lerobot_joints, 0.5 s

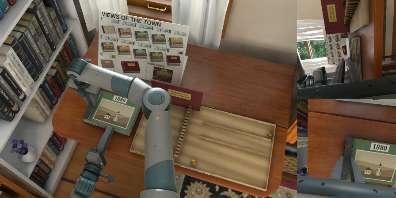R joints 88 24 -87 72 -92 90 86, 733 -135 62, 0 0 -100, -62 -79 0, 23. L joints 11 -2 -48 115 -16 -41 -69, 572 -174 60, 80 -59 -7, -8 0 -100, 12. Torso joints 572. Base. Camera -27 -204 1305, 48 -12 -87, -32 -94 -4
{"right_j1.pos": 88.0, "right_j2.pos": 23.5, "right_j3.pos": -87.3, "right_j4.pos": 71.7, "right_j5.pos": -92.3, "right_j6.pos": 90.2, "right_j7.pos": 86.2, "right_grip.pos": 18, "left_j1.pos": 11.2, "left_j2.pos": -2.4, "left_j3.pos": -47.8, "left_j4.pos": 115.4, "left_j5.pos": -15.8, "left_j6.pos": -41.3, "left_j7.pos": -68.7, "left_grip.pos": 10, "t1.pos": 572.1, "forward.pos": 0.0, "left.pos": 0.0, "turn_left.pos": 0.0}

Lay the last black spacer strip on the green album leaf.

{"right_j1.pos": 87.6, "right_j2.pos": 23.5, "right_j3.pos": -87.4, "right_j4.pos": 71.4, "right_j5.pos": -92.4, "right_j6.pos": 89.9, "right_j7.pos": 86.0, "right_grip.pos": 30, "left_j1.pos": 11.2, "left_j2.pos": -2.4, "left_j3.pos": -47.8, "left_j4.pos": 115.4, "left_j5.pos": -15.8, "left_j6.pos": -41.3, "left_j7.pos": -68.7, "left_grip.pos": 10, "t1.pos": 572.0, "forward.pos": 0.1, "left.pos": 0.1, "turn_left.pos": 0.0}
